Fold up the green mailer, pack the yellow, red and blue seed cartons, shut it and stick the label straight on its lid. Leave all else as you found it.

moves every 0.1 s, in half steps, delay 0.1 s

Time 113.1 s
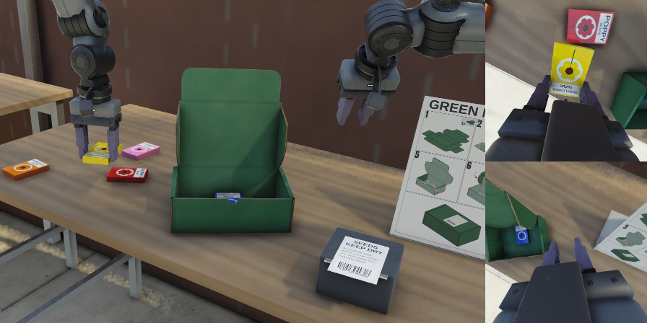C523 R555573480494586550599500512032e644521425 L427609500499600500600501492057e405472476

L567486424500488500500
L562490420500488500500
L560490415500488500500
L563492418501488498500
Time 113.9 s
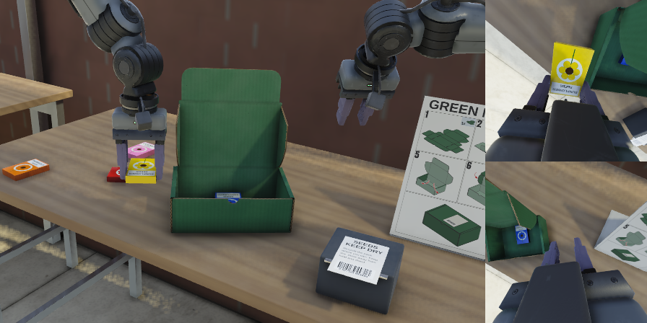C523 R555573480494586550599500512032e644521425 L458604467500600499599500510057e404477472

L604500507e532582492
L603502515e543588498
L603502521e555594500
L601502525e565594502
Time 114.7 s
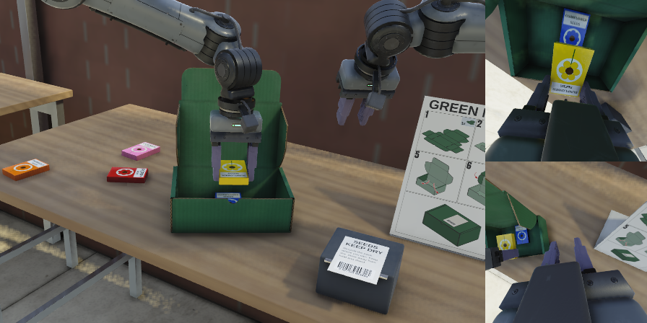C523 R555573480494586550599500512032e644520425 L502605474500600500599500510057e428515470

L557500518
hold
hold
hold
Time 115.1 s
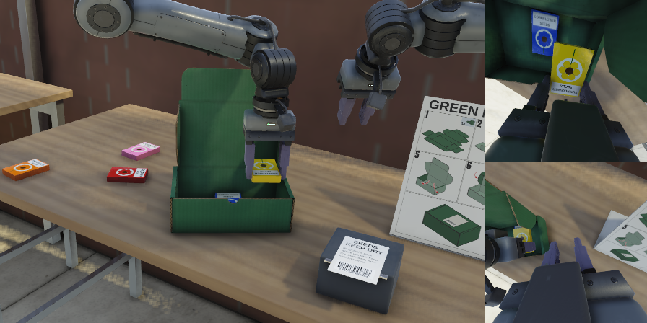C523 R555573480494586550599500512032e644520425 L515605478500600499599500510057e441524472

L501538496e494498500
L499574496502500501500e494496500
L497588497e499500502
L499584502e508502503
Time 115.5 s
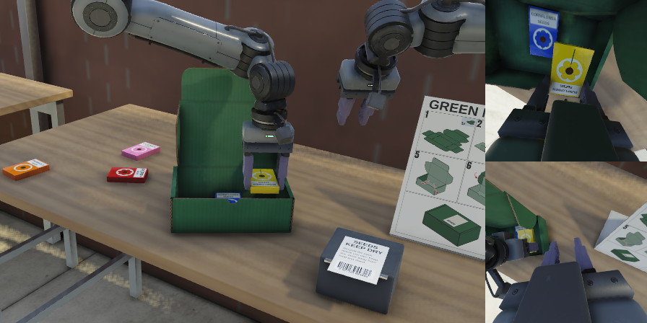C523 R555573480494586550599500512032e644521425 L515613477499600500599501510057e440524472

L499566502e509504503
L497544501
L500530500
L502522501501500498508
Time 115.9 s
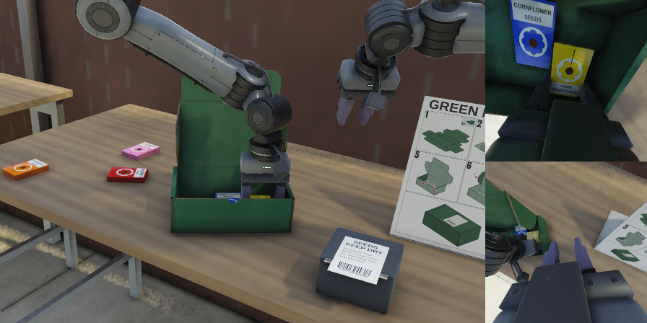C523 R555573480494586550599500512032e644520425 L515628478499600500599501510057e443525472

L500512500
L497504501
hold
hold
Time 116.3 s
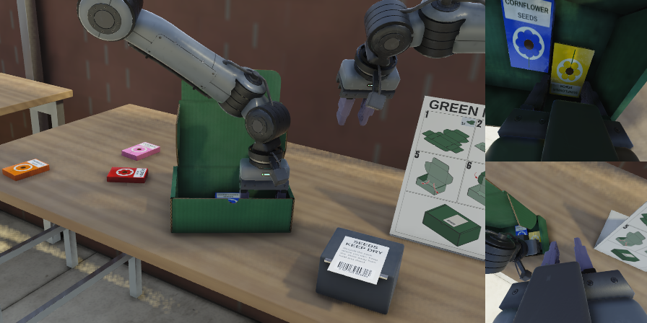C523 R555573480494586550599500512032e644520425 L515631478500600500599500510065e444525472

hold
L501456496
L500412494
L494398494e475488493
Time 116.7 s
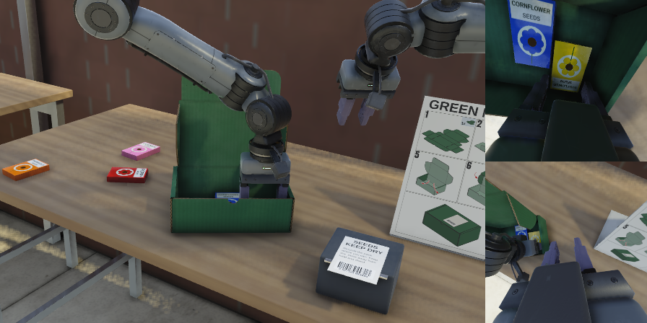C523 R555573480494586550599500512032e644520425 L515621477500600500599499510065e441524471

L484404490e477488494
L455428489
L421456485499500502509
L400480482
